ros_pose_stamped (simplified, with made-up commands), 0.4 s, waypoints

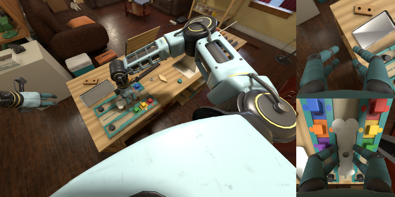R 417 -60 94, -1 -1 -100, -98 -19 1, 30, tips 19 -23 130, 19 24 131, -19 24 131, -19 -22 131. L 543 302 165, 40 -13 -90, -31 -95 0, 32, tips 19 24 131, 19 -23 131, -19 -24 131, -19 24 131. Base. Camera 112 -28 606, 42 -23 -88, -47 -88 0
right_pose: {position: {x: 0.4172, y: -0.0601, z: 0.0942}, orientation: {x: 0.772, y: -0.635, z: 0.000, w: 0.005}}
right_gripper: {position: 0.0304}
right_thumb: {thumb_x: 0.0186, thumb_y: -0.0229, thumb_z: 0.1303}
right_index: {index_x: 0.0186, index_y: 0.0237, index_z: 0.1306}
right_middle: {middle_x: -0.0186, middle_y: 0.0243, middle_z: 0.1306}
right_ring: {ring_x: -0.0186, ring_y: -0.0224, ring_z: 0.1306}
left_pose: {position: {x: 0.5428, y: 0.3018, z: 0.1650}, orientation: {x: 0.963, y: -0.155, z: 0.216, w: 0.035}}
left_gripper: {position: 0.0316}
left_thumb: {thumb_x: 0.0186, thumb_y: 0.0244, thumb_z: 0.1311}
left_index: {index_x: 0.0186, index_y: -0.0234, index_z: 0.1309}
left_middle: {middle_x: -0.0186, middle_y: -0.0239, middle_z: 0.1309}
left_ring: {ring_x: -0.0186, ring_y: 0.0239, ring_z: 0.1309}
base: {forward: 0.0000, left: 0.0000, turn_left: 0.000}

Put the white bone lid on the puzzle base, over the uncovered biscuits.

right_pose: {position: {x: 0.4173, y: -0.0580, z: 0.0905}, orientation: {x: 0.766, y: -0.643, z: -0.001, w: 0.001}}
right_gripper: {position: 0.0152}
right_thumb: {thumb_x: 0.0186, thumb_y: -0.0128, thumb_z: 0.1273}
right_index: {index_x: 0.0186, index_y: 0.0048, index_z: 0.1245}
right_middle: {middle_x: -0.0186, middle_y: 0.0053, middle_z: 0.1246}
right_ring: {ring_x: -0.0186, ring_y: -0.0044, ring_z: 0.1245}
left_pose: {position: {x: 0.5428, y: 0.3016, z: 0.1649}, orientation: {x: 0.963, y: -0.154, z: 0.216, w: 0.034}}
left_gripper: {position: 0.0315}
left_thumb: {thumb_x: 0.0185, thumb_y: 0.0246, thumb_z: 0.1312}
left_index: {index_x: 0.0186, index_y: -0.0234, index_z: 0.1310}
left_middle: {middle_x: -0.0186, middle_y: -0.0247, middle_z: 0.1311}
left_ring: {ring_x: -0.0186, ring_y: 0.0247, ring_z: 0.1312}
base: {forward: 0.0000, left: -0.0001, turn_left: -0.001}
